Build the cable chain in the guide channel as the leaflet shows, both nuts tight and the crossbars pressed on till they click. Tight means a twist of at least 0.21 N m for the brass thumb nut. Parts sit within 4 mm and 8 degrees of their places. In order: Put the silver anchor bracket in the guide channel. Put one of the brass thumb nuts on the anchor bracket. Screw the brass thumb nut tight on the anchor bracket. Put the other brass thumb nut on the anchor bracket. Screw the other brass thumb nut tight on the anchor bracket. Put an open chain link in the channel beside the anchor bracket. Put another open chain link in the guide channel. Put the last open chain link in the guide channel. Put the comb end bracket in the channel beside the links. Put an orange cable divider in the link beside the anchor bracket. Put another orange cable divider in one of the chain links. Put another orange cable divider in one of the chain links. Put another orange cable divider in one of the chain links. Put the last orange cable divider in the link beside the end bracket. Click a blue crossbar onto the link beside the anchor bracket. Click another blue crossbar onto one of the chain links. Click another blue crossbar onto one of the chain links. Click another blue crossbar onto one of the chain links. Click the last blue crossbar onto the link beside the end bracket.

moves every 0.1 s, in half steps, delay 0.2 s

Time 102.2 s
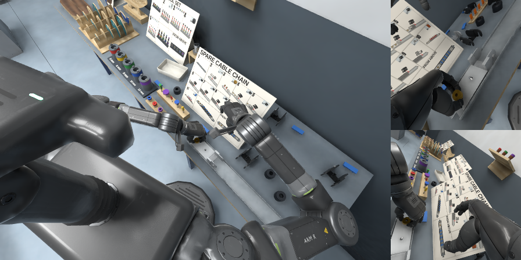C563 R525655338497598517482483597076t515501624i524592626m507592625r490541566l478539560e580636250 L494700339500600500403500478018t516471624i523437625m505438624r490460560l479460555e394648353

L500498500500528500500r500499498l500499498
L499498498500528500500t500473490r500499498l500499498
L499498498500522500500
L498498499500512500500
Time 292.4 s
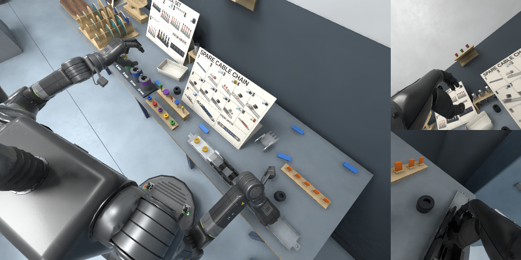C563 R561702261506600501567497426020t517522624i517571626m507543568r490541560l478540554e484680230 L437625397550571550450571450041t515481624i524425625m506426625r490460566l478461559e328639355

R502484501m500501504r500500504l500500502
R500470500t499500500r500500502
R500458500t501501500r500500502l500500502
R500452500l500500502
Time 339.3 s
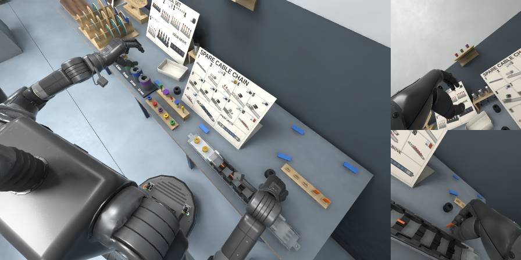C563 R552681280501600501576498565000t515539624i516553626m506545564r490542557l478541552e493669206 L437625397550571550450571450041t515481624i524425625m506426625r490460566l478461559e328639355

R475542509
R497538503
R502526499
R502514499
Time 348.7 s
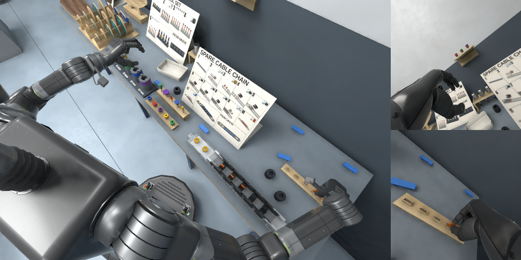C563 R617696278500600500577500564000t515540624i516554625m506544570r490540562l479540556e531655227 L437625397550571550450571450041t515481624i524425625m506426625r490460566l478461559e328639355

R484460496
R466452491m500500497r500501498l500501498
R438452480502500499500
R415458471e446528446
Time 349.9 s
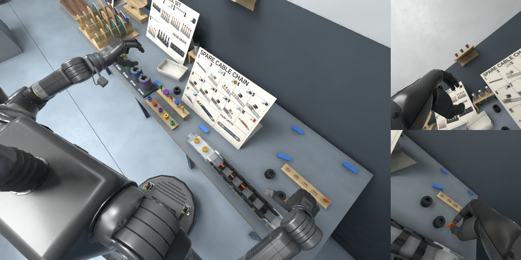C563 R573680267503600502576497564000t515539624i516554626m507545565r490541558l479541552e501665205 L437625397550571550450571450041t515481624i524425625m506426625r490460566l478461559e328639355

R407520525
R423528523
R454538515499498502500
R483540507
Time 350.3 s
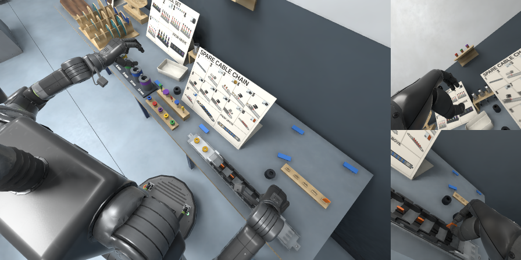C563 R553684271501600500576499565000t515540624i516554626m507545565r490541558l479541552e488669203 L437625397550571550450571450041t515481624i524425625m506426625r490460566l478461559e328639355

R501534502
R502524501501500502500
R502510501
hold
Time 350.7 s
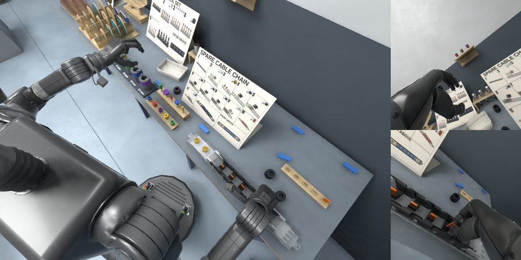C563 R551691272500600500575500566000t515540624i516554626m507545565r490541558l479541552e483669203 L437625397550571550450571450041t515481624i524425625m506426625r490460566l478461559e328639355

R501500502
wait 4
R502500501
R504500501
hold
hold
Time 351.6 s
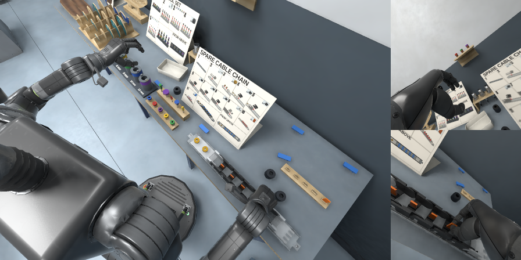C563 R551692272500600500576500566000t515540624i516554626m507545565r490541558l479541552e483670203 L437625397550571550450571450041t515481624i524425625m506426625r490460566l478461559e328639355

R501498502
hold
R501502502503504495500
R500506500504508491500
R500510500504508493500
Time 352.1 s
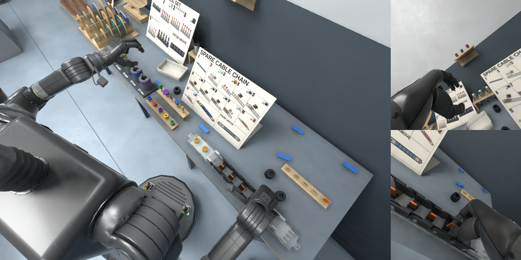C563 R552692272501600501576499565000t515540624i516554626m507545565r490541558l479541552e482670204 L437625397550571550450571450041t515481624i524425625m506426625r490460566l478461559e328639355

R500512500
R500512500499502498500
R501512502
R501512502
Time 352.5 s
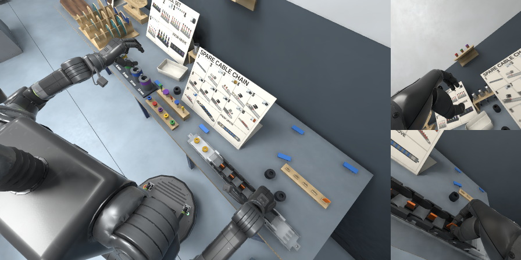C563 R552694272505600502578495562000t515540624i516554626m507545565r490541558l479541552e478671204 L437625397550571550450571450041t515481624i524425625m506426625r490460566l478461559e328639355

hold
hold
hold
Rt501504499i501495498r500501500
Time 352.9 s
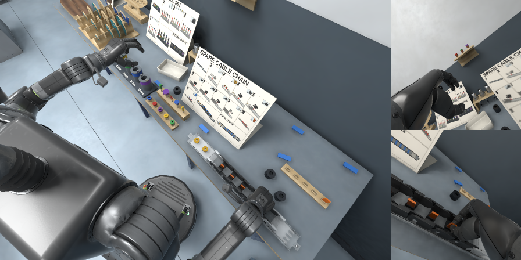C563 R552696272505600502579495562000t515539624i516554626m507545565r490541558l479541552e477671204 L437625397550571550450571450041t515481624i524425625m506426625r490460566l478461559e328639355

Rt500501500i500499500r500501500
Rt500499500i500501500r500499500
Rt500499500i500501500r500499500
Rt500498500i500502500
Rt500498500
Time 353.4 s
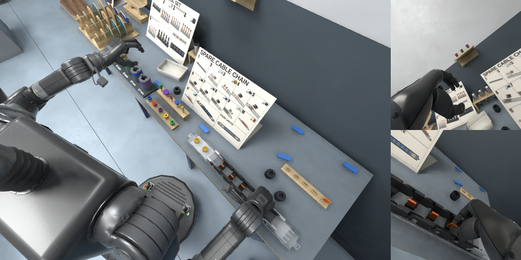C563 R552696272505600502579495562000t515538624i516556626m507545565r490541558l479541552e477671204 L437625397550571550450571450041t515481624i524425625m506426625r490460566l478461559e328639355

Rt500498500i499502500
hold
Ri500501500
hold
R502496501t501498500
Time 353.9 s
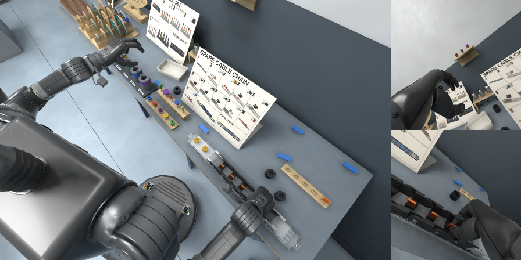C563 R552696272505600502579495562000t515537624i516557626m507545565r490541558l479541552e477671204 L437625397550571550450571450041t515481624i524425625m506426625r490460566l478461559e328639355

R501486502
R505470503t500499500
R515454508502500499500t500501500i500502500m500500502r500500502l500499502
R534448518t500500501m500501504r500499504l500499503
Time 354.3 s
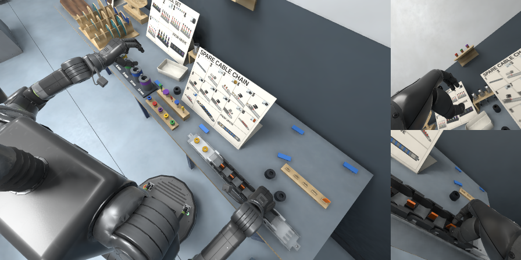C563 R552694272505600502579495562001t516535624i516557626m507545565r490541558l479541552e478671204 L437625397550571550450571450041t515481624i524425625m506426625r490460566l478461559e328639355

R566458530501498498500m500499506
R594472532501498498500m500500504
R609486526r500500502l500500502
R614498514502498499500m500500502r500500502
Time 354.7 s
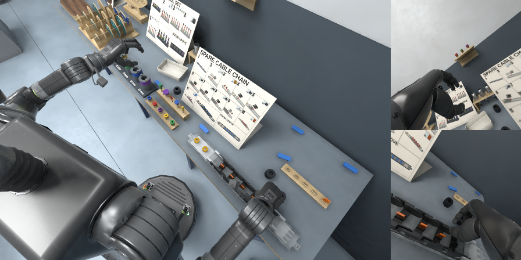C563 R561685276506600504578493562002t515535625i516559626m507544570r490540561l478540555e494670209 L437625397550571550450571450041t515481624i524425625m506426625r490460566l478461559e328639355

R613506504r500500502
R614508493500498500500r500500502l501500502e570476528
R614508485499498502500m500500502r500500502
R611510482497498503500r500500502
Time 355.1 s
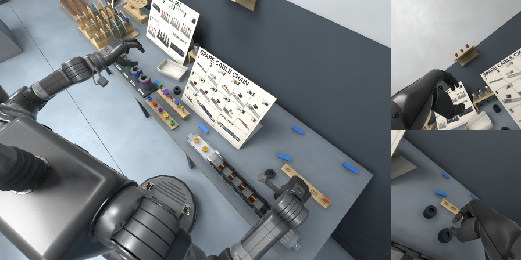C563 R585685279506600504577493563002t515535625i516559626m507544572r490540564l478540557e511666215 L437625397550571550450571450041t515481624i524425625m506426625r490460566l478461559e328639355

R612510478497498503500m500499501l500500501
R609508474497498503500m500499501
R599506475497498503500
R585506477497498503500
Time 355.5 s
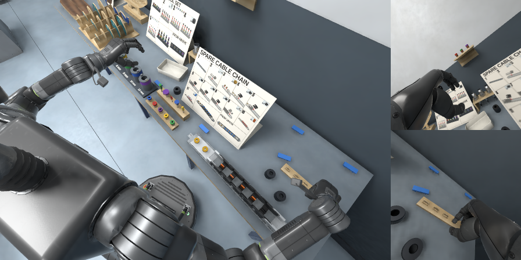C563 R609687274502600503576497565002t515535625i516559626m507544574r490540566l479540559e527656221 L437625397550571550450571450041t515481624i524425625m506426625r490460566l478461559e328639355

R558502484
R533500491498500499500
R512500497498500499500
hold
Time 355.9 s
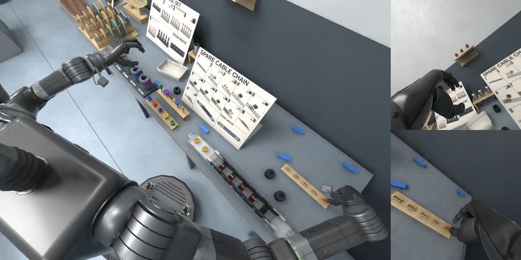C563 R625688270500600501576500565001t515535625i516559626m507543574r490540566l478540559e536648226 L437625397550571550450571450041t515481624i524425625m506426625r490460566l478461559e328639355

hold
hold
hold
hold
R496496501
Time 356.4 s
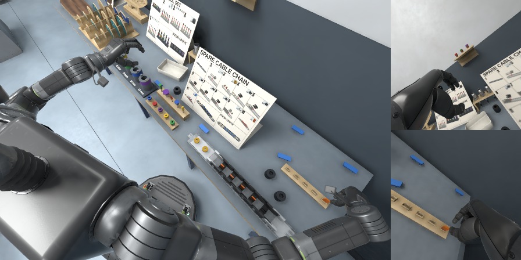C563 R626688270500600500576500565001t515535625i516559626m507543574r490540566l478540559e536648227 L437625397550571550450571450041t515481624i524425625m506426625r490460566l478461559e328639355

R494496502
hold
hold
R496512499500502500500
R494526500t500494500i499505500
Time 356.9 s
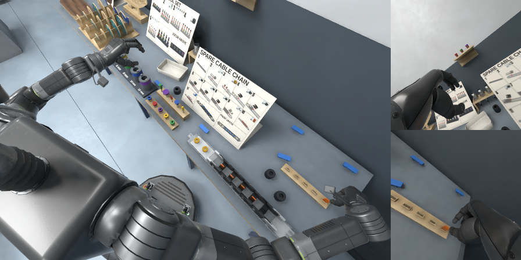C563 R625688270500600500576500565001t515535625i516559626m507543574r490540566l478540559e536648226 L437625397550571550450571450041t515481624i524425625m506426625r490460566l478461559e328639355

R494534500500502500500
R496530501
R498522501
R498514501
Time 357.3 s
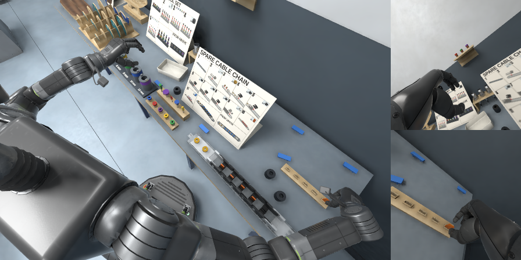C563 R624694270500600500577500564009t515529625i515564626m507543574r490540566l478540559e535651227 L437625397550571550450571450041t515481624i524425625m506426625r490460566l478461559e328639355

hold
hold
hold
hold
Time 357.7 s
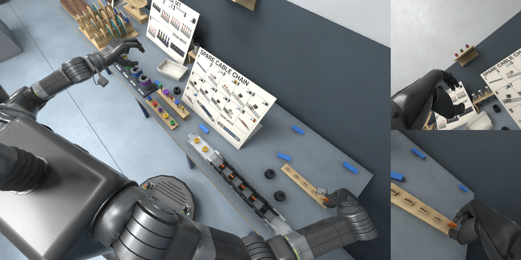C563 R624696270500600500576500564009t515529625i515564626m507543574r490540566l478540559e534651227 L437625397550571550450571450041t515481624i524425625m506426625r490460566l478461559e328639355

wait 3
Rt500506500i501494500
hold
Rt500506500i501493500
Rt500506500i501494500
Rt499505500i500494500
Rt499506499i500494499
